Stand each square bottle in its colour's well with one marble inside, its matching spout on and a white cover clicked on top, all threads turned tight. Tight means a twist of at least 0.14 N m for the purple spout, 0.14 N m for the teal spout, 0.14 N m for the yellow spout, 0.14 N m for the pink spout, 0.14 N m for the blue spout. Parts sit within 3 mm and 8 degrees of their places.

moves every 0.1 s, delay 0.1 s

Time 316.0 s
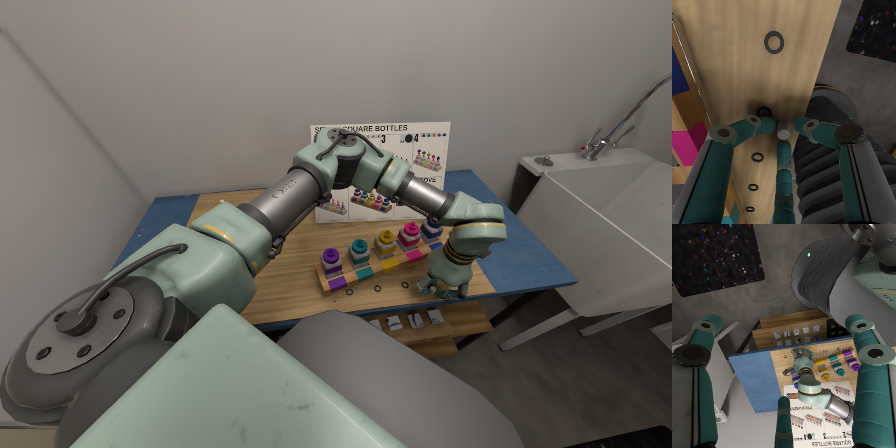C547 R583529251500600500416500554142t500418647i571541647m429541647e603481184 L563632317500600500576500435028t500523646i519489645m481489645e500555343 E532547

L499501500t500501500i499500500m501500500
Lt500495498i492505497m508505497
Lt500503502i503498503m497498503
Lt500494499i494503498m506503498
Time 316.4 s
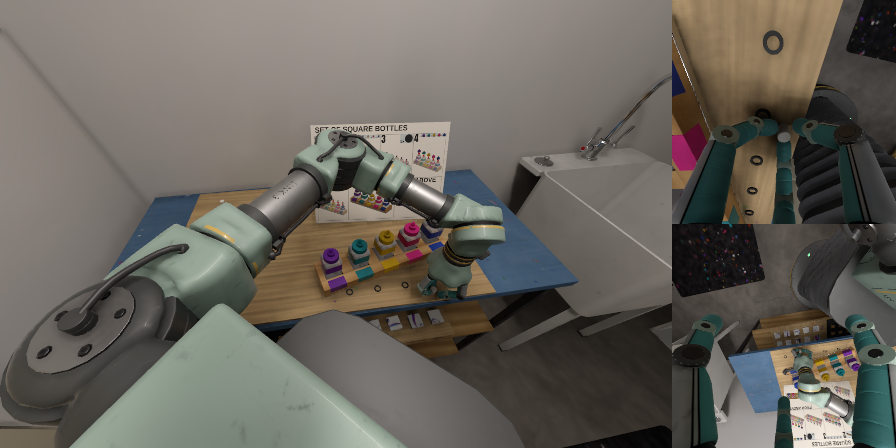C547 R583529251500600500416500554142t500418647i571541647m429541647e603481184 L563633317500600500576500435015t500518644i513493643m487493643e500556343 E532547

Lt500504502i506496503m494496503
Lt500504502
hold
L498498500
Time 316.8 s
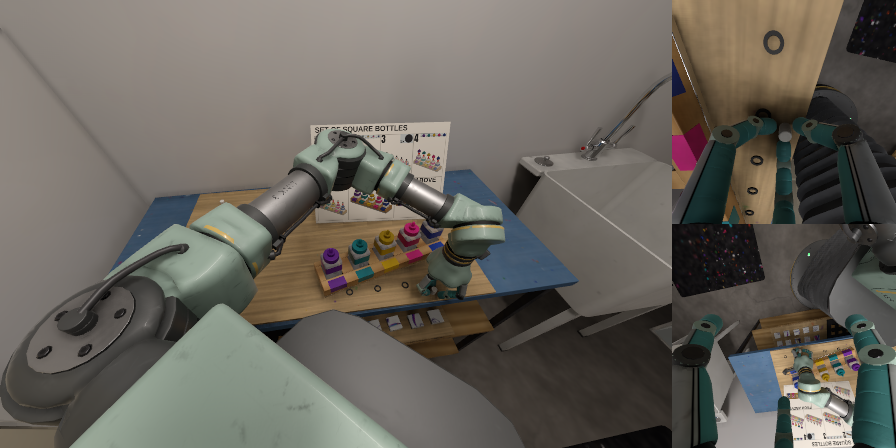C547 R583529251500600500416500554142t500418647i571541647m429541647e603481184 L563633317500600500576500435024t500521646i517490646m483490646e500556343 E532547

hold
hold
Lt500495500i496502500m504502500
hold
Lt500495500m504503500
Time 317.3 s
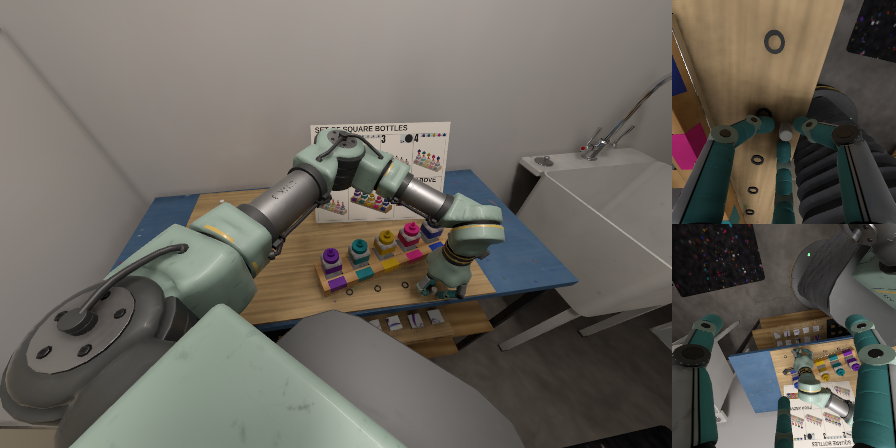C547 R583529251500600500416500554142t500418647i571541647m429541647e603481184 L563633318500600500576500435021t500518647i516490646m484490646e500556343 E532547

Lt500495500i496503500m504503500
Lt500495500i496503500m504503500
Lt500498500i498501500m502501500
Lt500495498i494504497m507504497
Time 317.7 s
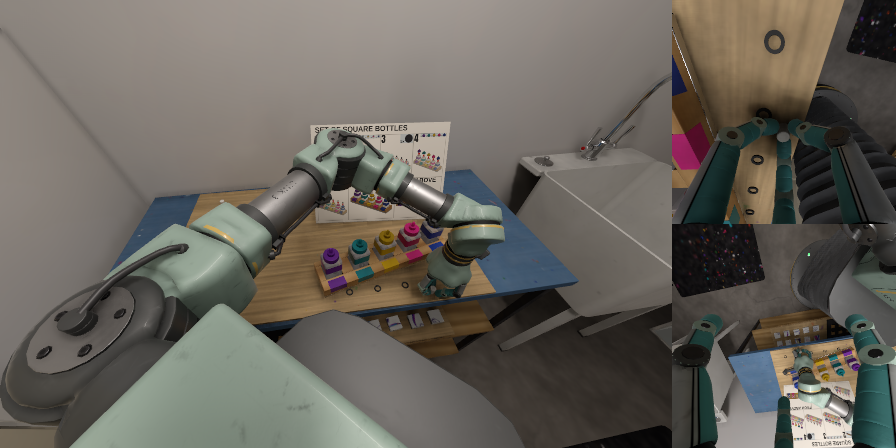C547 R583529251500600500416500554142t500418647i571541647m429541647e603481184 L563633318500600500576500435013t500514647i513493647m487493647e500556343 E532547

Lt500489494i487508492m514508492
Lt500486492i484509489m517510489
Lt500488494i485508491m515509491
L499495499m515509490
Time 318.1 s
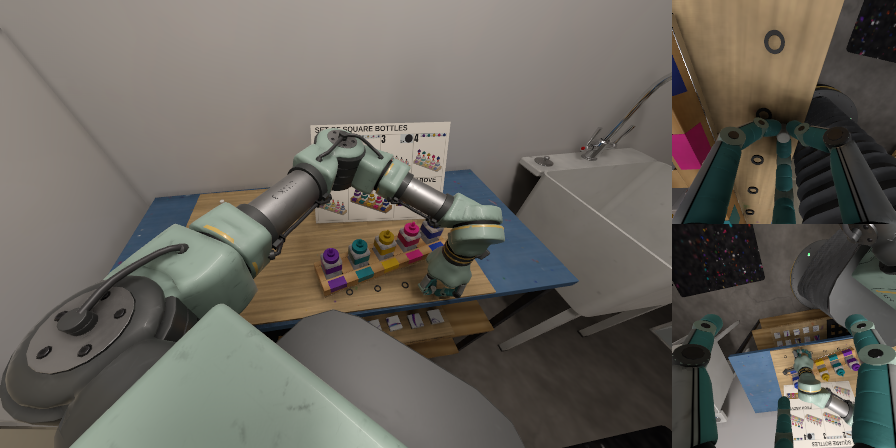C547 R583529251500600500416500554142t500418647i571541647m429541647e603481184 L563633318500600500576500435008t500512646i511494645m489494646e500556343 E532547

L499486499t500488493i484508491m517510489
L498474501500498500500t500487493
L497461504500493499500
L494450511500488499500
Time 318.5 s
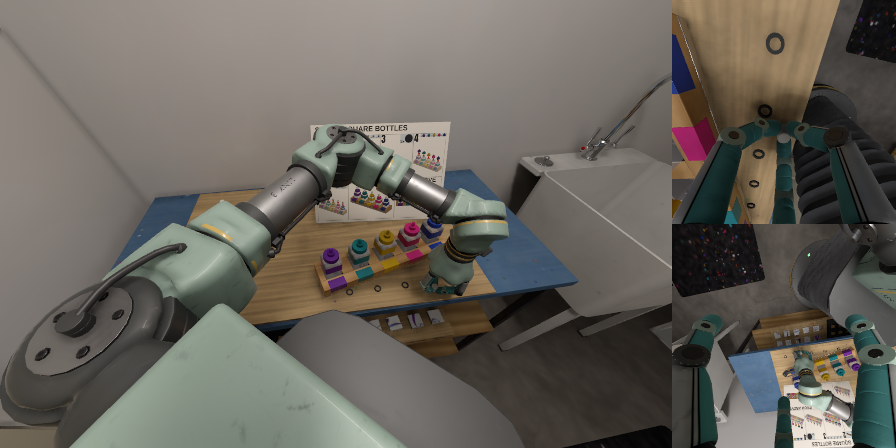C547 R583529251500600500416500554142t500418647i571541647m429541647e603481184 L563628318500600500576500435008t500511646i511495645m489494646e500554343 E532547

L490439521500484500500
L486432533500482500500
L482430544500481500500t500488494i485507491m516510490
L478435553500480500500
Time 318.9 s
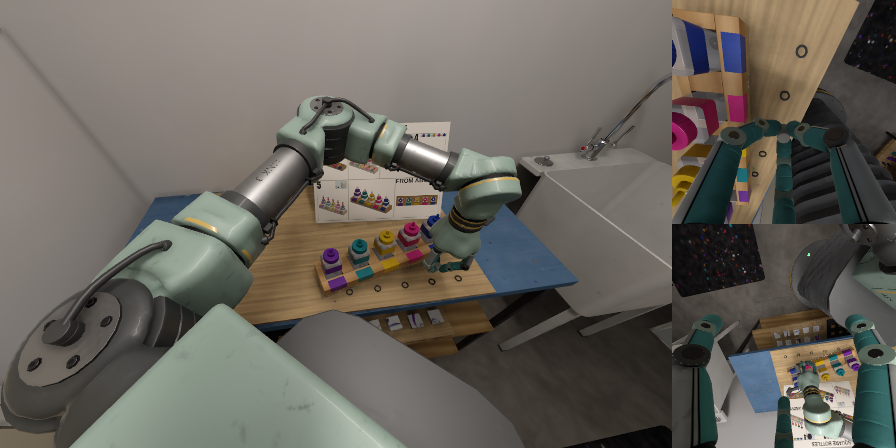C547 R583529251500600500416500554142t500418647i571541647m429541647e603481184 L560610324500600500586500449008t500511646i511495645m489493646e495543345 E532547

L475446561500478500500
L474464560499478500500
L478489550500479500500t500489494i485506492m515510490
L484507534500483500500
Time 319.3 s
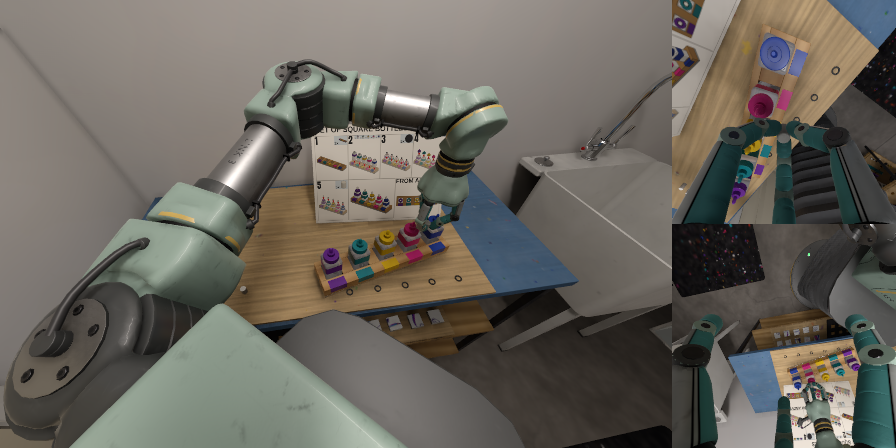C547 R583529251500600500416500554142t500418647i571541647m429541647e604481184 L553594344501600500596499472008t500512646i511494645m489494646e482531348 E532547

L491512519
hold
hold
hold
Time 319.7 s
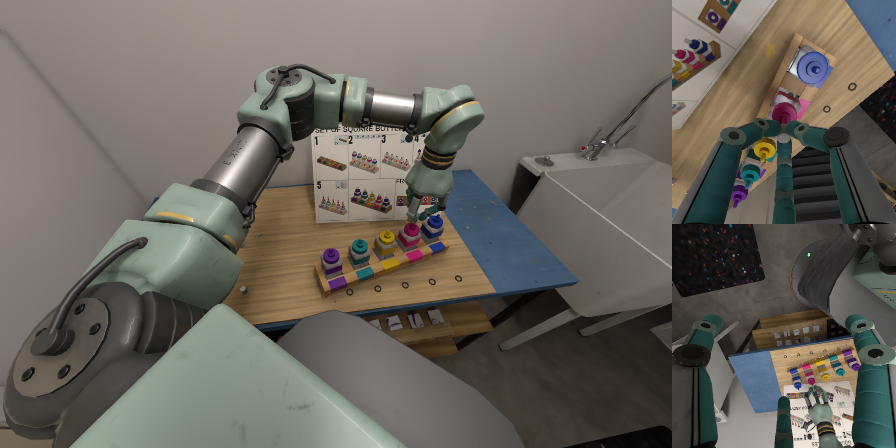C547 R583529251500600500416500554142t500418647i571541647m429541647e604481184 L551598349501600500598499481008t500512646i511494645m489494646e480534349 E532547

hold
hold
L500500499500500501500
L502502499
L502504498
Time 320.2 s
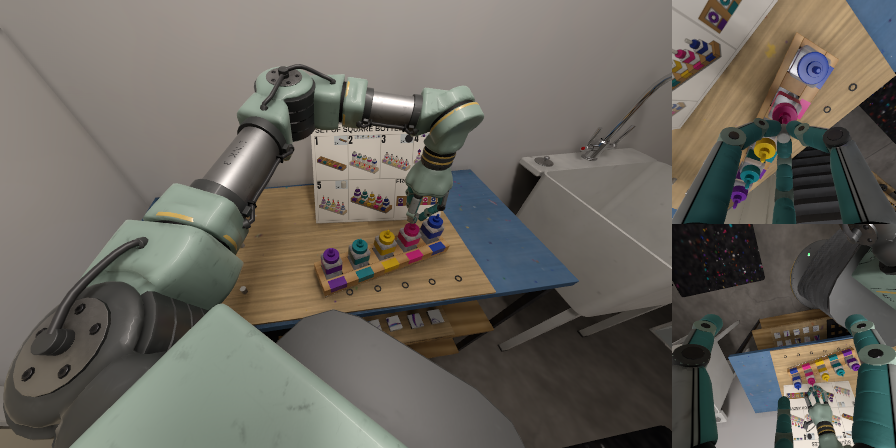C547 R583529251500600500416500554142t500418647i571541647m429541647e604481184 L551598349500600500598500481008t500512646i511494645m489494646e481534349 E532547

L501506499
L499507499
L498508499
L498509499
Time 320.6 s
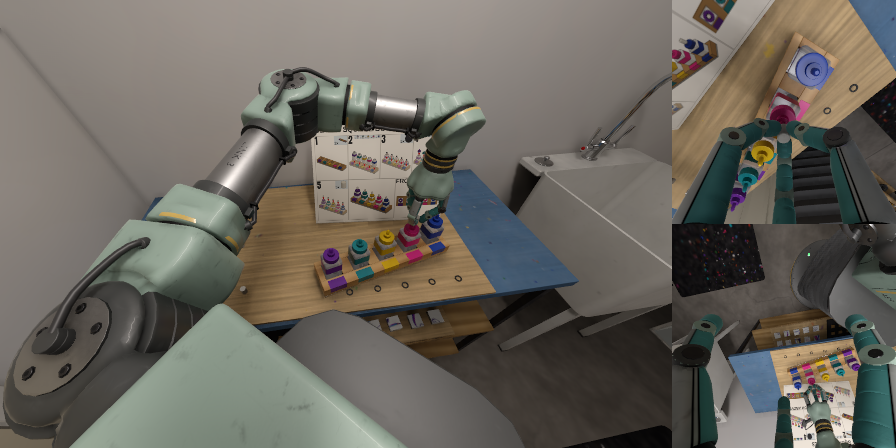C547 R583529251500600500416500554142t500418647i571541647m429541647e603481184 L552600349499600500598501481008t500512646i511494645m489494646e481535349 E532547

L498509500
L499508500
L499507500
L499506499i486506492
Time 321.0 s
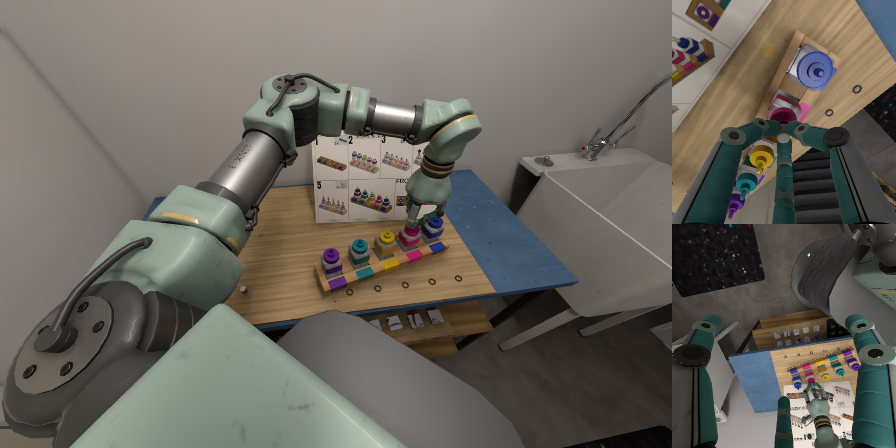C547 R583529251500600500416500554142t500418647i571541647m429541647e604481184 L551603349500600500598501481008t500512646i511494645m488494646e481537350 E532547

L499507499
Lt500489494i485507492m517510489
L499506500499500500500t500488493i485507491m518510488
Li484508491m519511488
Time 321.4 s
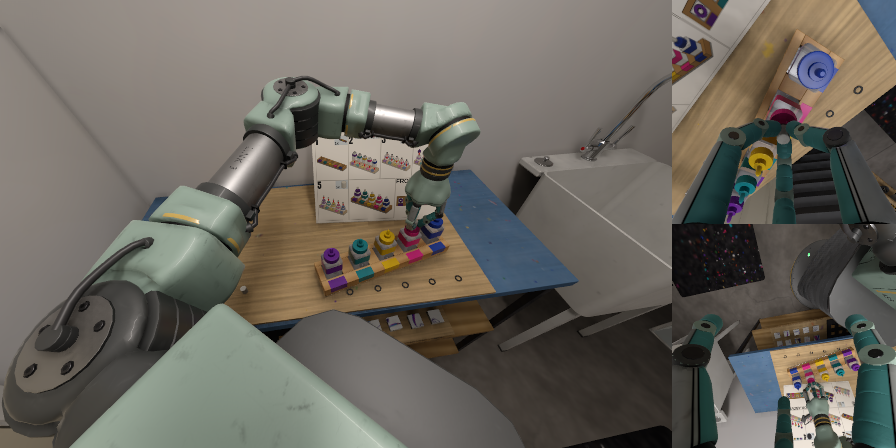C547 R583529251500600500416500554142t500418647i571541647m429541647e604481185 L552604349500600501598500481008t500511645i510494645m488494645e482537350 E532547

Lt500487493i483508490m520511487
Lt500486492i481510488m522513485
Lt500485492i480510487m523513484
Lt500489494i485508491m518510489
L499504499t500496498i495503497m506504497
